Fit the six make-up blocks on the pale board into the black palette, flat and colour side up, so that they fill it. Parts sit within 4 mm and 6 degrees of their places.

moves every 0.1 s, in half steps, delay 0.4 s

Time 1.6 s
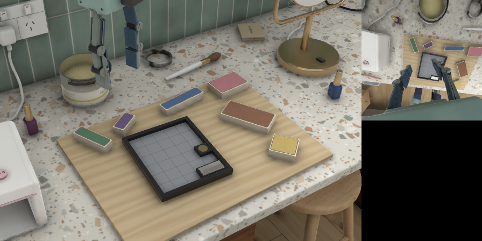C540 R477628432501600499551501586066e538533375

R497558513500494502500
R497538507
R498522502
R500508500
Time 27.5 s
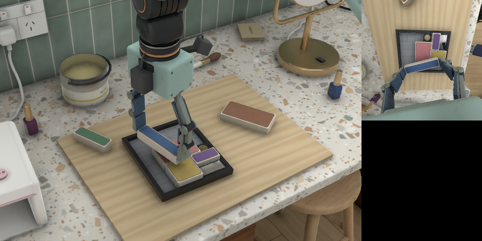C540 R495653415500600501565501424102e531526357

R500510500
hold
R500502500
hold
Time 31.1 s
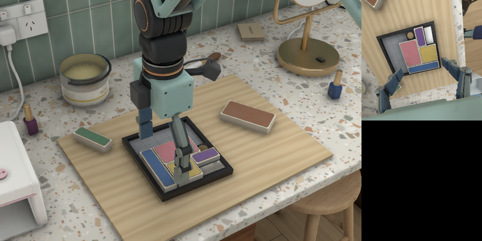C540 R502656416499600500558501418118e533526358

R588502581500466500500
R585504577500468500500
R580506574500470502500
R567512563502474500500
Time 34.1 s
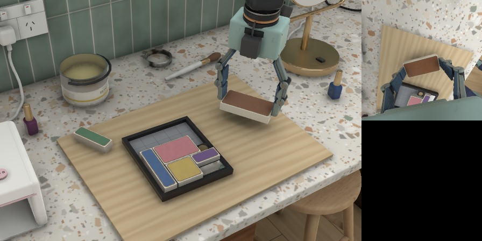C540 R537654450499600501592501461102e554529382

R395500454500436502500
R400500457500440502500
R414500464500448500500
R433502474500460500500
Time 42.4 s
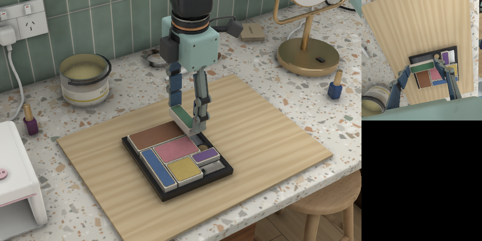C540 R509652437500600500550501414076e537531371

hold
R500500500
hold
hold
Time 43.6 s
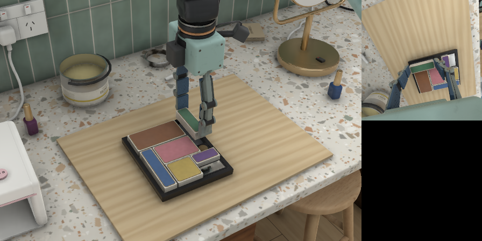C540 R511654437500600500550500413076e537532372

R498510498
R498510498
R500510500
R500510500
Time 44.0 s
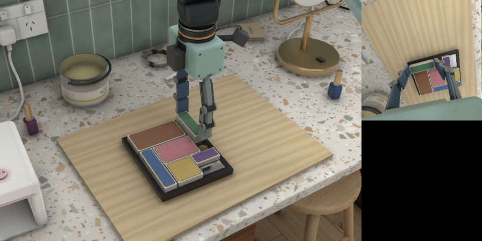C540 R510657437500600500550500413076e536533373

R500508500
hold
hold
R500502498500500500510
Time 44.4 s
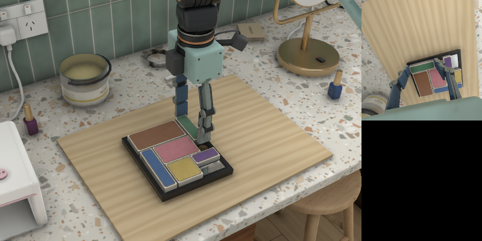C540 R510660437500600500550500413076e535534374

R500502498500500500508
hold
hold
R500498502
R500488502
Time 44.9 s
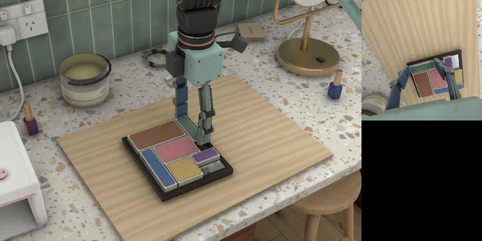C540 R510660437500600500550500413078e535534374

R500476500500500500540
R499454494500500500540
R497434486500500500540
R493422471500500500540
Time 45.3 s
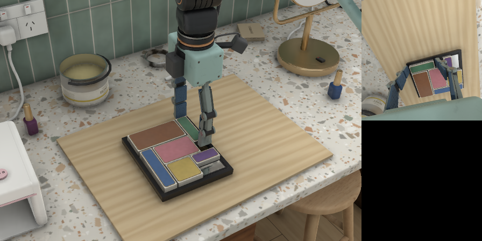C540 R510659437500600500550500413084e536534374

R488424454500500498534
R484432448
R488446454
R491464469
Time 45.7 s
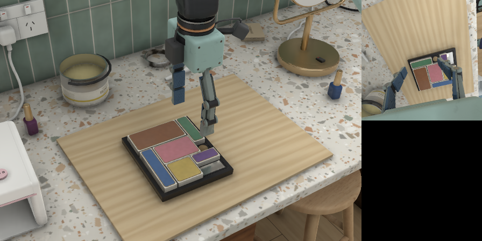C540 R510648435499600500550500413110e539526367

R495482485
R497494495
hold
R500500500
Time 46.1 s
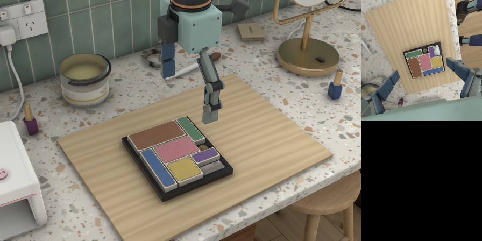C540 R507634424500600500550500413137e542519358

hold
hold
hold
hold
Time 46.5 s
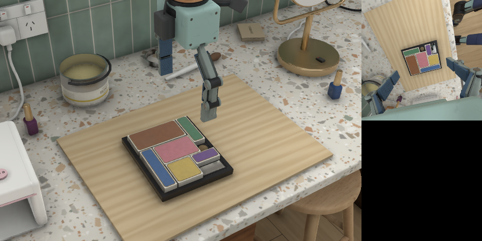C540 R506633423500600500550500413137e542518357

hold
hold
hold
hold
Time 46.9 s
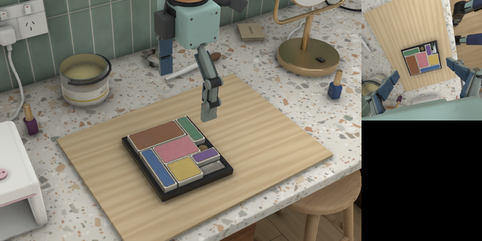C540 R506633423500600500550500413137e542518357

hold
hold
hold
hold
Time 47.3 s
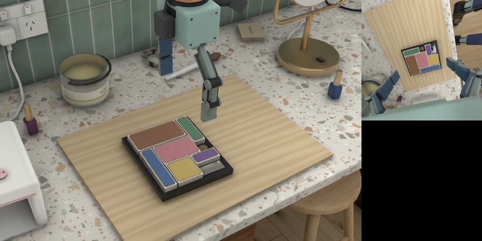C540 R506633423500600500550500413137e542518357

done
